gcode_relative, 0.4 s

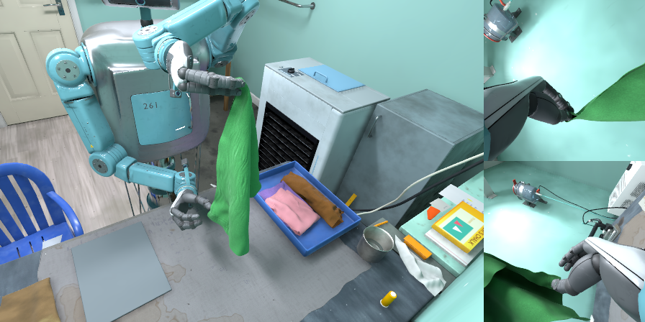R 540 -58 268, 84 33 43, 38 -92 -5, 30, tips 15 24 124, 21 69 125, 4 69 125. L 587 -21 618, 71 70 -5, -69 69 -21, 0, tips 12 -41 125, 21 -46 124, 6 -50 127. Base. Camera 945 -253 814, -62 46 -64, 53 84 9

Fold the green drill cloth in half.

T1 G91 G1 X25.2 Y12.4 Z7.7 A-1.1 B-0.3 C-0.8 S30.2
